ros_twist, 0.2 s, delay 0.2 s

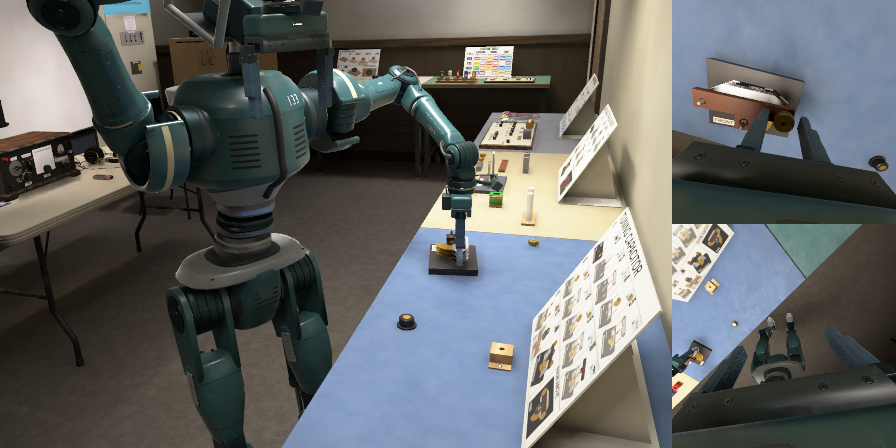R 393 -137 510, 0 0 -100, 0 -100 0, 110. L 223 465 91, 1 -1 -100, 64 -77 1, 41. Base. Camera 1083 -634 631, -73 60 -34, 65 76 -4

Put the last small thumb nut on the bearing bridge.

right_twist: {linear: {x: 0.000, y: 0.000, z: 0.000}, angular: {x: 0.00, y: 0.00, z: 0.00}}
right_gripper: {position: 0.110}
left_twist: {linear: {x: 0.019, y: 0.128, z: 0.022}, angular: {x: 0.00, y: 0.00, z: 1.03}}
left_gripper: {position: 0.048}
cmd_vel: {linear: {x: 0.000, y: 0.000}, angular: {z: 0.00}}
